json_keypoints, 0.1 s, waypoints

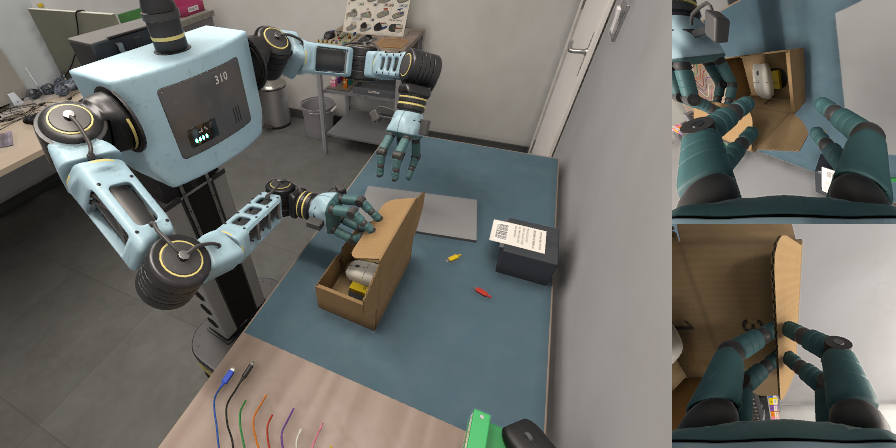R 477 31 986, 100 9 1, -1 0 100, 0, tips 19 -8 131, 19 5 129, -19 5 130, -19 -8 131. L 445 189 1006, 4 -49 -87, 4 87 -49, 59, tips 19 38 131, 19 -37 131, -19 -37 131, -19 38 131. Base. Camera 727 -429 1467, -44 60 -67, 83 55 -6
{"right": {"points": [357.0, 19.6, 985.5, 476.6, 30.8, 976.1, 476.5, 30.7, 996.1], "thumb": [18.6, -7.9, 131.2], "index": [18.6, 4.8, 129.3], "middle": [-18.6, 5.0, 129.6], "ring": [-18.6, -8.0, 131.1]}, "left": {"points": [440.5, 248.0, 1110.2, 446.9, 223.9, 986.4, 443.6, 155.0, 1024.8], "thumb": [18.7, 37.8, 130.7], "index": [18.6, -37.3, 130.9], "middle": [-18.6, -37.3, 130.9], "ring": [-18.6, 37.9, 130.9]}, "base": [0.0, 0.0, 0.000]}

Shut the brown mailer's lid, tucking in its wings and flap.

{"right": {"points": [358.3, 19.2, 983.9, 477.7, 31.0, 974.0, 477.7, 30.9, 994.2], "thumb": [18.6, 13.6, 118.6], "index": [18.6, -21.2, 113.3], "middle": [-18.6, -22.8, 111.8], "ring": [-18.6, 23.3, 108.8]}, "left": {"points": [498.0, 220.2, 1150.0, 511.5, 198.8, 1026.3, 488.3, 131.5, 1060.6], "thumb": [18.7, 38.2, 130.6], "index": [18.6, -36.9, 130.9], "middle": [-18.6, -36.9, 130.9], "ring": [-18.6, 38.1, 131.0]}, "base": [-0.5, -0.4, 0.000]}
